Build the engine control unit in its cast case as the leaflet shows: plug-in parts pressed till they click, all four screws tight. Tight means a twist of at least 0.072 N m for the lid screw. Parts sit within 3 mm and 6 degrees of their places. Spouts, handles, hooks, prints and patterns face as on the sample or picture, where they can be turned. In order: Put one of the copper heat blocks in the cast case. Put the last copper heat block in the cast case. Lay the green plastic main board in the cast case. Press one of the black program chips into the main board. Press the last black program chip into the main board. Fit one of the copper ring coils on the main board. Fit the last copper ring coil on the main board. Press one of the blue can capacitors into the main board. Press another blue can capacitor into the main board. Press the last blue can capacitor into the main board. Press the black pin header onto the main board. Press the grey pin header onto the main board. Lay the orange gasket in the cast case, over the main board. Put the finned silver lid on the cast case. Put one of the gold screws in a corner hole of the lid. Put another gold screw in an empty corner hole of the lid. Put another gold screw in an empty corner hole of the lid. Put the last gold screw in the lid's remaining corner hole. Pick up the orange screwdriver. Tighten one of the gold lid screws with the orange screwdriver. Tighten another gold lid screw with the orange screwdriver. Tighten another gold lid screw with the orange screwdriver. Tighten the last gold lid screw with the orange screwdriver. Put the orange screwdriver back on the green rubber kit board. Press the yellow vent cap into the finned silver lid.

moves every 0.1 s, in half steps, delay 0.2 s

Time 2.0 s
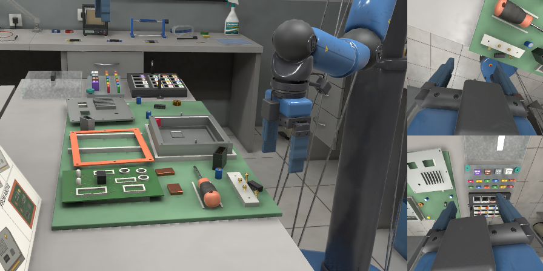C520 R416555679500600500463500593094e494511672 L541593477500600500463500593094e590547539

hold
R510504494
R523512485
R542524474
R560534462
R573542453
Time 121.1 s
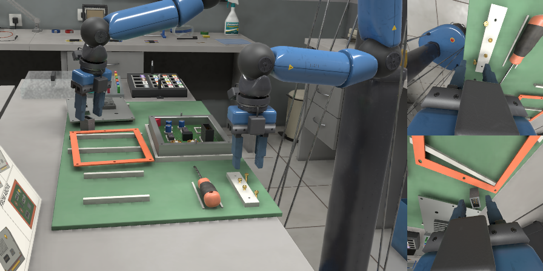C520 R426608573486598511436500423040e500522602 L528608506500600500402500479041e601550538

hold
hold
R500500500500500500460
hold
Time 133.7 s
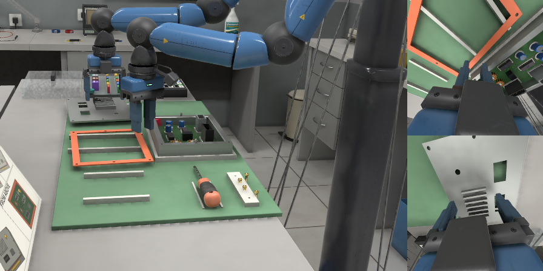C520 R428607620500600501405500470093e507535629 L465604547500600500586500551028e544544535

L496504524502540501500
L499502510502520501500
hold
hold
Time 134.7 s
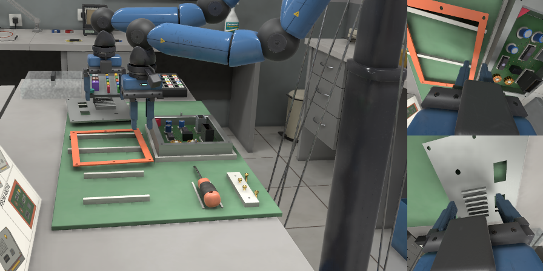C520 R428607620500600501405500470093e507535629 L464605551500600500596500527028e543543537

hold
hold
hold
hold
L502504501
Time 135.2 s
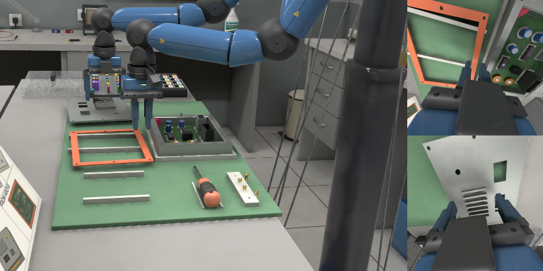C520 R428607620500600501405500470093e507535629 L464605551500600500596500527021e543543537

L502514499
L502522499
L501524498
L500524500
L500524500
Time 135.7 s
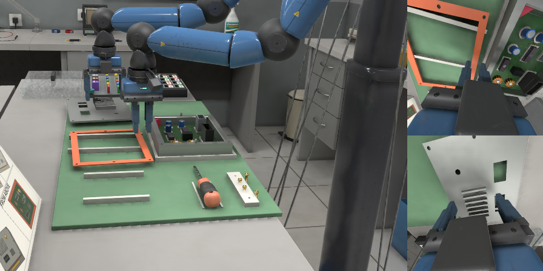C520 R428607620500600501405500470093e507535629 L464609551500600500596500527021e542543537

L500524500
L500522500
L500516500
hold
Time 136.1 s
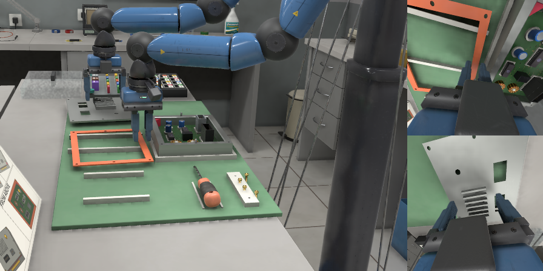C520 R428607620500600501405500470093e507535629 L464614551500600500596500527021e542543537

hold
L500500500499500502479
hold
hold
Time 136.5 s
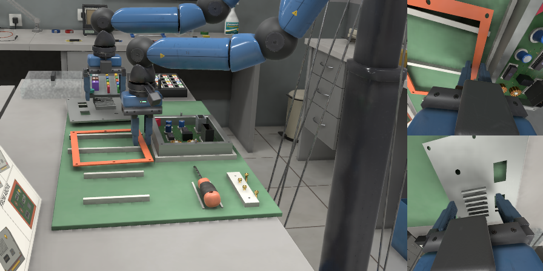C520 R428607620500600501405500470093e507535629 L464615551500600500596500527021e542543537

hold
hold
hold
hold
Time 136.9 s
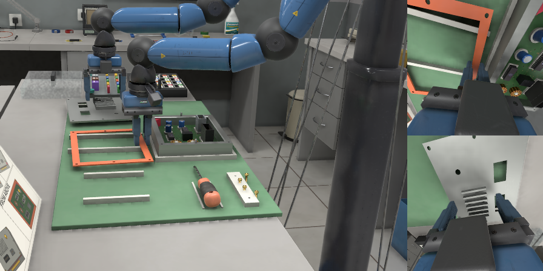C520 R428607620500600501405500470093e507535629 L464616551500600500596500527015e542543537

hold
L500480500
L502458501
L506438502
L513428506
L535444516
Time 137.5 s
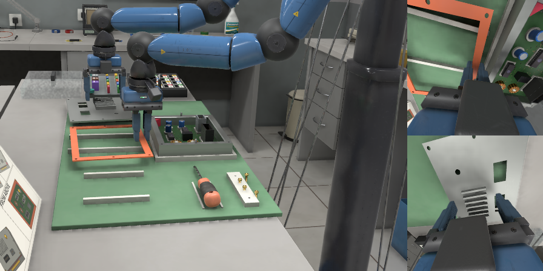C520 R428607620500600501405500470093e507535629 L464609551499600500596501527015e543543537

L562470525501502498500
L581488532501504498500
L588496536
L592500537498504499500
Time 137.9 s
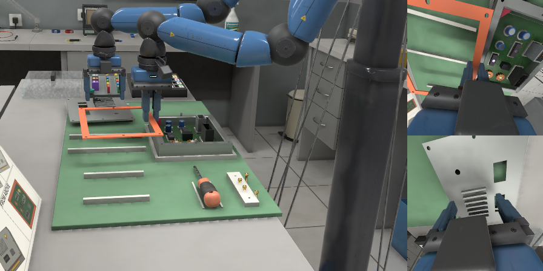C520 R428607620500600501405500470093e507535629 L474599555500600500597500526015e554548537

L592500535
L590500534501504498500
L588502536
L586504535501502498500
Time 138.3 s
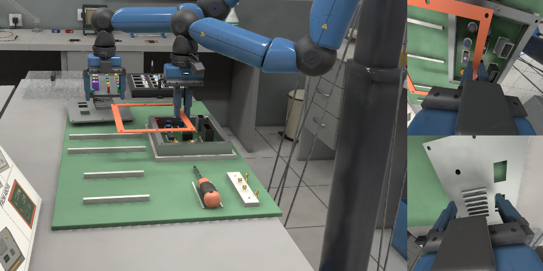C520 R428607620500600501405500470093e507535629 L494599563500600499597501524015e570551534

L577508531501502498500
L551518520
L523524508502502501500
L505518503
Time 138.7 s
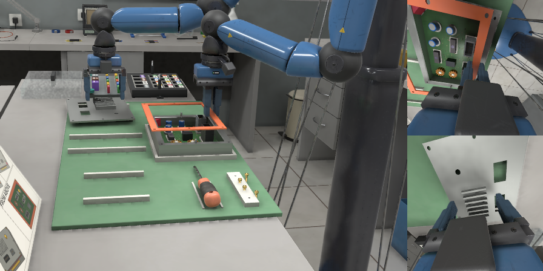C520 R428607620500600501405500470093e507535629 L511600570500600499598500522015e580552531

hold
L500500500
hold
hold
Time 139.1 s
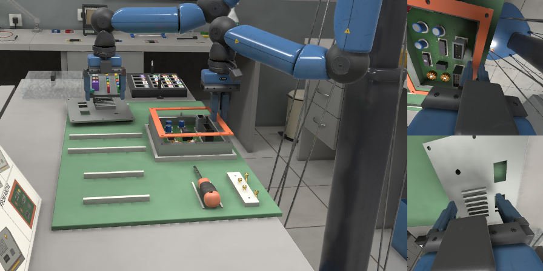C520 R428607620500600501405500470093e507535629 L513603571500600500598500521015e581552530

hold
hold
hold
L499506498
L499512496
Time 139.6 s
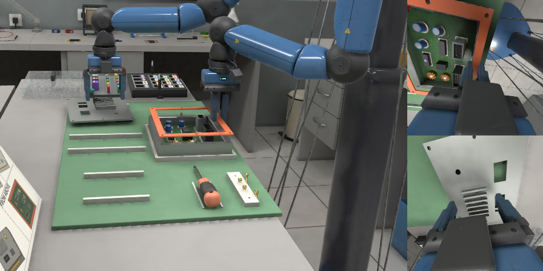C520 R428607620500600501405500470093e507535629 L513603571500600500598500521015e581552530

L501514498
L500514500
L500514500
L502514499
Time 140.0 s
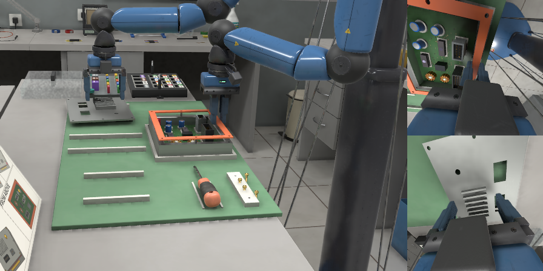C520 R428607620500600501405500470093e507535629 L513606570500600500598500521015e581552530

hold
hold
L500504500
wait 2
L500504500500500500511
hold
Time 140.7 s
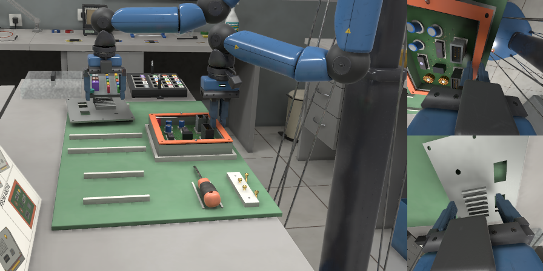C520 R428607620500600501405500470093e507535629 L513608570500600500598500521015e581552530

hold
hold
hold
hold
hold
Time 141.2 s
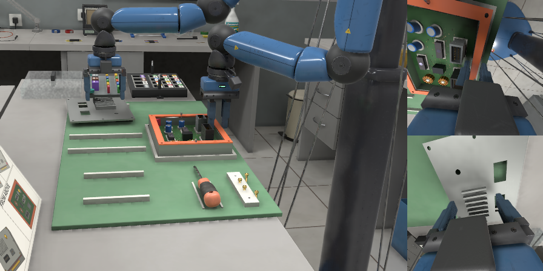C520 R428607620500600501405500470093e507535629 L513608570500600500598500521026e581552530

hold
L501484498
L501468496500496500515
L505458481500484500500
L509460459498468499500
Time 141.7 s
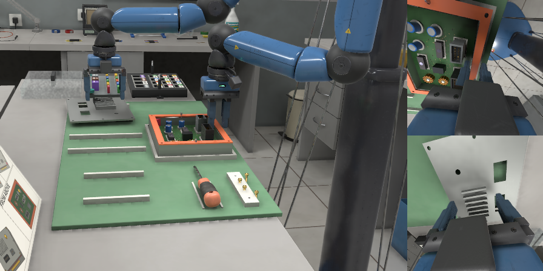C520 R428607620500600501405500470093e507535629 L513606570500600500598500521026e582552530

L516476432498444499500
L522492409500426500500
L523498398500418500500
L523500398498416499500
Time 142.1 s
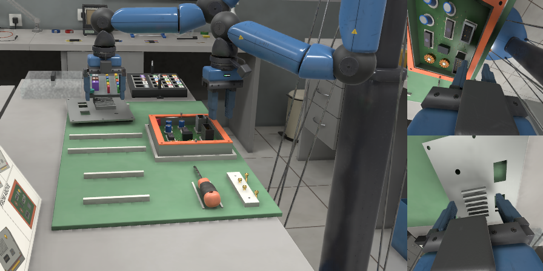C520 R428607621500600500405500470093e507535629 L515599559500600500586500552041e589552526

L523500398498418501500
L523500398498418501500
L523500398498416499500
L521500398498416499500
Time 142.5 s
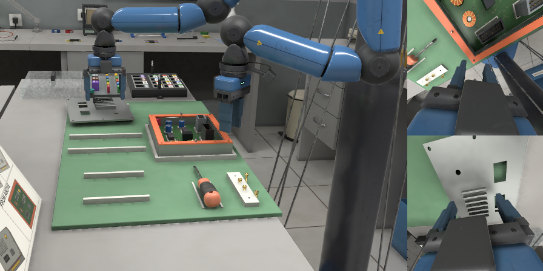C520 R428607620500600501405500470093e507535629 L521599536500600500539500592041e600551528

L523502398498418499500
L521504404498422501500
L515518427498442501500
L510534455498464499500
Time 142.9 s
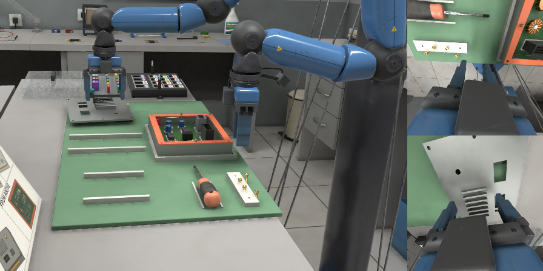C520 R428607620500600500405500470093e507535629 L526599514500600501477500597041e602550536

L504540478498484499500
L500536494
L498522499
hold
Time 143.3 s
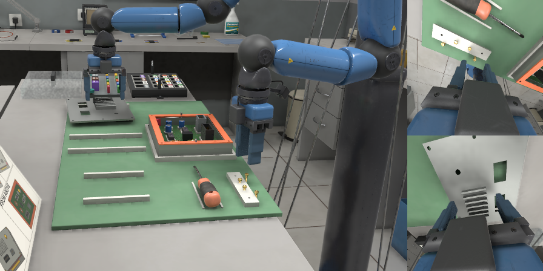C520 R428607620500600501405500470093e507535629 L528606506500600500455500589041e601550537

L500500500
hold
R500500500500500500486
R501510498
R502522499498498499500
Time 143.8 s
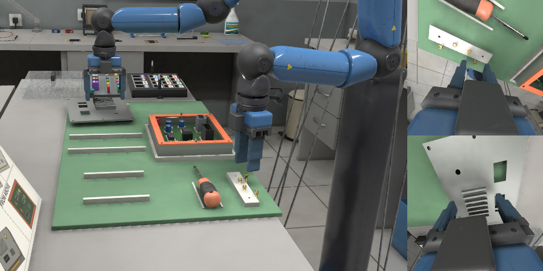C520 R428607620500600501405500470093e507535629 L527608506500600500455500589041e601550537

R502528499
R500526500500500500500
R500516500 L500500500500498500500
hold
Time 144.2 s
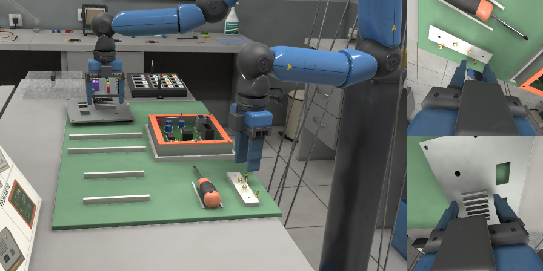C520 R428612620500600500405500469079e505534629 L527608506500600500455500589041e601550537

hold
R500498500500500500460
R500498500500500500460
R500498500500500500460
hold
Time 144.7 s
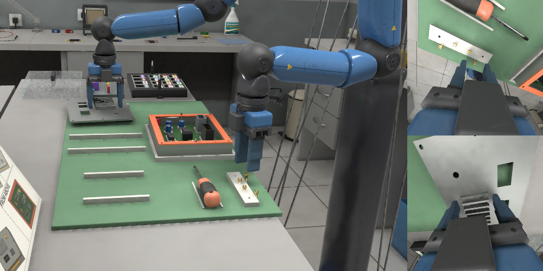C520 R428613620500600500405500470079e505534629 L527608506500600500454500589041e601550537

R500500500500500500460
R500500500500500500460
R502500501500500500490
R502500501500500500490
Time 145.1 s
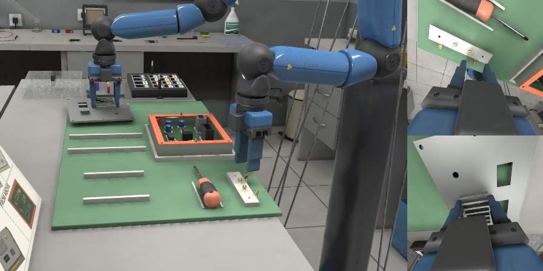C520 R428613620500600500405500470060e505534629 L527608506500600500454500589041e601550537

R502500501500500500490
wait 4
R500482500
R500462500
R499436498499502502500
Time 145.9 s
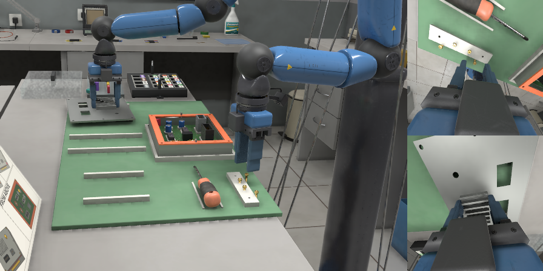C520 R429613620500600500405500470060e506535629 L527608506500600500454500589041e601550537

R503420495499506502500
R514434485500522500500
R526460474500538500500
R534482466500550500500
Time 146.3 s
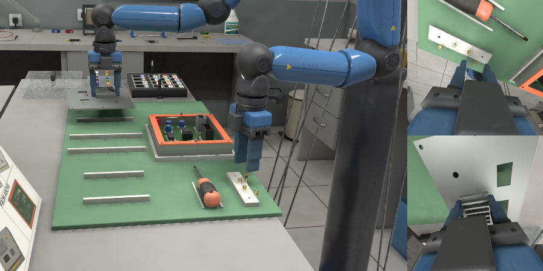C520 R429600619500600500403500474060e509537629 L527608506500600500454501589041e601550537

R535490462500556500500
R537496462500558500500
R539496463499560502500
R539496461499560502500
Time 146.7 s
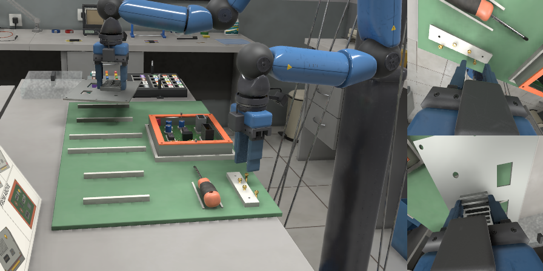C520 R437597611500600501402500519060e516541626 L527608506500600500454501589041e601550537

R541496461498558499500
R541496461498558499500
R539496461500560500500
R537496460500560500500
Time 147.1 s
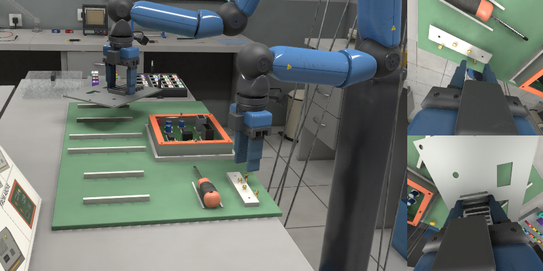C520 R445597604500600500417500556060e523544624 L527608506500600500454500589041e601550537

R537496462500558500500
R541496463500558500500
R541496461500560500500
R539496461500560500500
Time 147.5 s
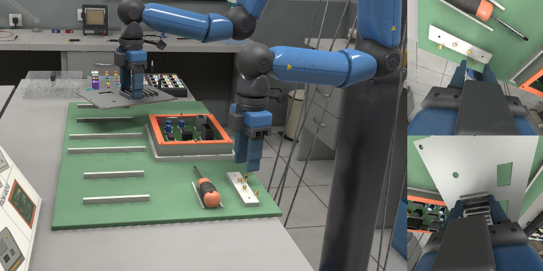C520 R455597594500600500456500590060e529546623 L527608506500600500454501589041e601550537

R539496463500558500500
R539496463500560500500
R539496461500560500500
R539496461500558500500
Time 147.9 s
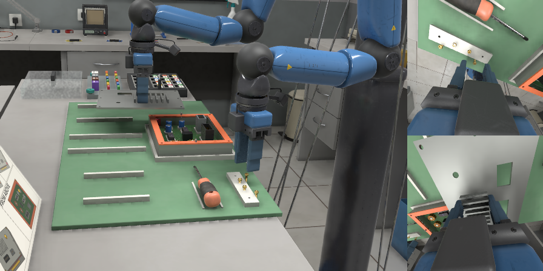C520 R462597586500600500496500600060e534548622 L527608506500600500454500589041e601550537

R539496463500558500500
R539496463500560500500
R541498463500560500500
R539496461500558500500
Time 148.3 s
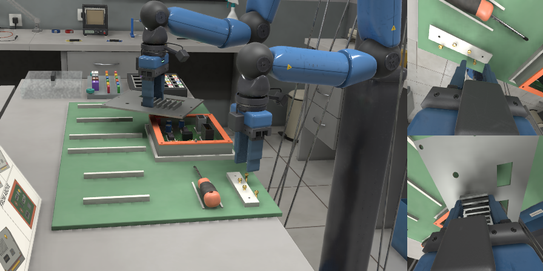C520 R471597578500600500541500591060e538549621 L527608506500600500454500589041e601550537

R539496461500558500500
R539496463500560500500
R539496463500560500500
R536494464501556498500
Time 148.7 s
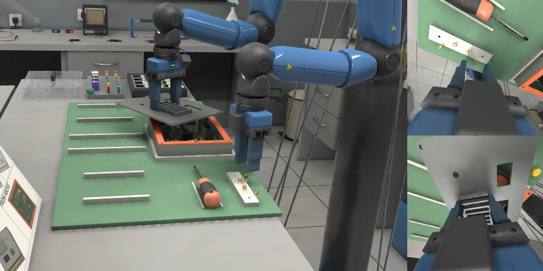C520 R480597568499600500581500559060e541549619 L527608506500600500454500589041e601550537

R536496466501552498500
R525504476500538500500
R514512487500520500500
R505508495498508499500
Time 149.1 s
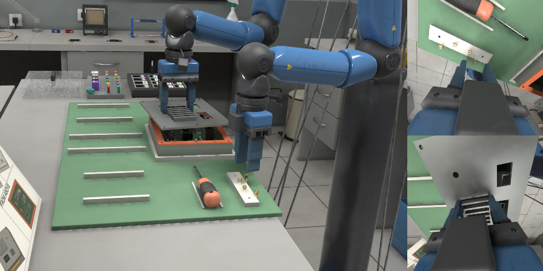C520 R487597562500600500596500527060e543549618 L527608506500600500454500589041e601550537

hold
hold
hold
hold
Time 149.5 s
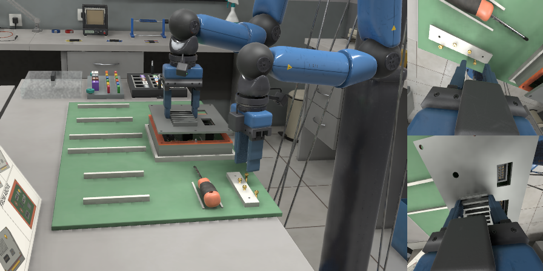C520 R488599561500600499598500521060e544549618 L527608506500600500454500589041e601550537

R502496501
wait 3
R501502502
R503508503
R503512503
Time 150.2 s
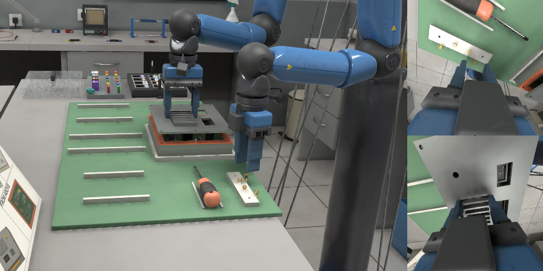C520 R488600561500600499598500521060e544550618 L527608506500600500454500589041e601550537

R502512501
R500512500
R500512500
R500512500
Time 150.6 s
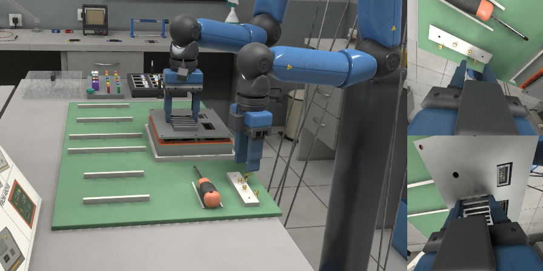C520 R489604561500600500598500521060e544550619 L527608506500600500454500589041e601550537

R500512500
hold
R502504501
hold
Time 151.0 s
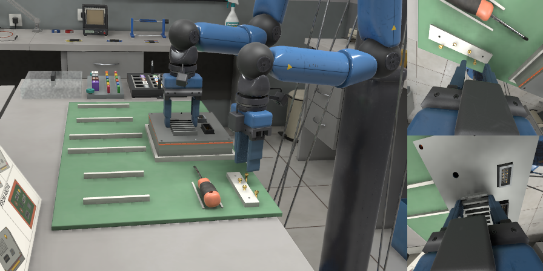C520 R488605561500600500598500521060e544549618 L528608506500600500454500589041e601550537

hold
R502500501
R502500501500500500511
hold
hold
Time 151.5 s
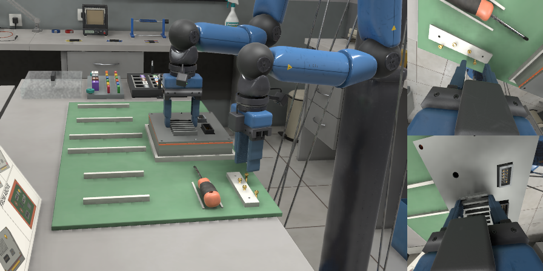C520 R488605561500600500598500521060e544550619 L527608506500600500454500589041e601550537

hold
R500498500
hold
hold
hold
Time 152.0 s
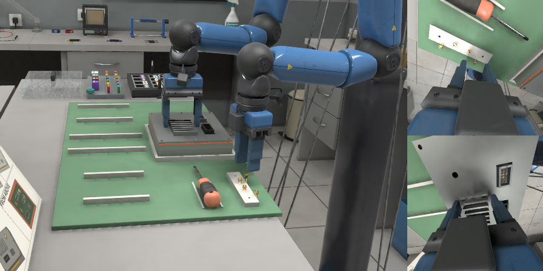C520 R489605561500600500598500521071e544550619 L527608506500600500454500589041e601550537

R500484500
R499468504
R497460518
R492460537
R486474567
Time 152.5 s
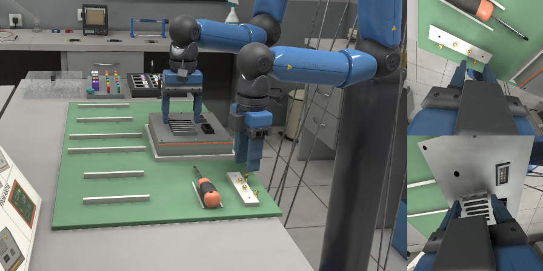C520 R488601562500600500598500521071e544550619 L527608506500600500454500589041e601550537

R482492590 L500498500
R479500602
R479500604502500501500
R479500602
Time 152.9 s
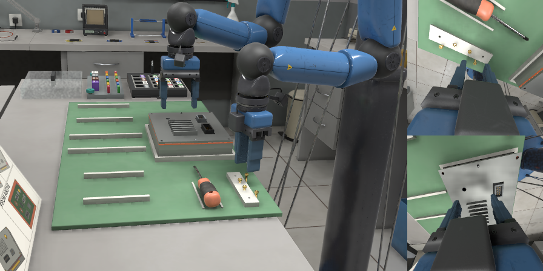C520 R485596577500600499598500521071e548551627 L527608506500600500454500589041e601550537

R480500600
R479500602
R480500600
R479500594
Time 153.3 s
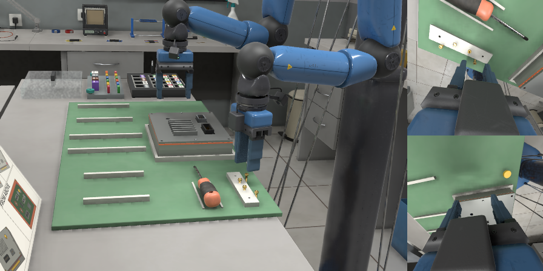C520 R480596600500600499598500521071e553552632 L527608506500600500454500589041e601550537

R482500584
R487500565
R491500543
R494500521
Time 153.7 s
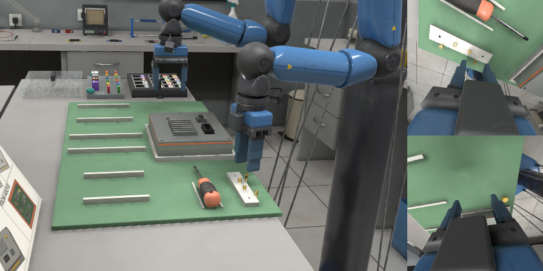C520 R476596620500600499598500521071e554552634 L527608506500600500454500589041e601550537

hold
hold
hold
L502510501500500500486
